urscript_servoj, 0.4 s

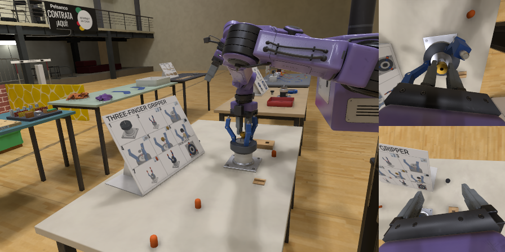R joints 128 58 67 111 63 87 20, 559 -248 1124, 50 0 -87, 9 -99 5, 94. L joints 105 2 68 96 81 80 -48, 388 -86 919, 0 -1 -100, -91 41 0, 26. Torso joints 764. Base. Camera 273 900 1242, 31 -91 -28, -95 -31 -5
servoj([2.2348, 1.0204, 1.1661, 1.9328, 1.0941, 1.5202, 0.3488]) # right
rq_move(0) # right
servoj([1.8365, 0.0342, 1.1951, 1.6825, 1.4170, 1.3983, -0.8427]) # left
rq_move(184) # left
set_torso([0.764])
set_base([0.000, 0.000, 0.0000])

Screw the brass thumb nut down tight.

servoj([2.2337, 1.0174, 1.1663, 1.9305, 1.0945, 1.5199, 0.3494]) # right
servoj([1.8651, 0.0254, 1.1694, 1.6859, 1.4524, 1.3716, -1.8426]) # left
rq_move(255) # left
set_base([0.000, 0.000, 0.0002])
